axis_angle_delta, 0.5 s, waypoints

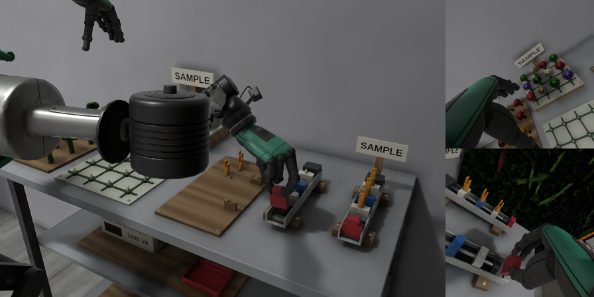R 412 -549 99, -2 -17 -99, -15 -97 17, 18, tips 15 28 124, 24 61 126, 6 61 125, -10 43 56, -22 42 51. L 494 -55 335, 0 0 -100, -100 0 0, 96, tips 15 12 123, 21 -106 124, 4 -106 125, -13 -107 122, -28 -104 102. Base. Camera -249 -764 514, 80 41 -43, 46 -89 -1

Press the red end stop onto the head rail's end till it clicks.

right position: 0.0 0.1 -1.2; rotation: 0.53 0.53 0.66 1.5; gripper: 0.3; thumb: 0.3 1.9 -0.5; index: -0.2 -1.2 -0.4; middle: 0.0 -0.8 -0.3; ring: 0.0 -0.1 0.0; little: 0.1 -0.1 0.1
left position: 0.0 0.0 0.0
base: 0.0 -0.1 0.0
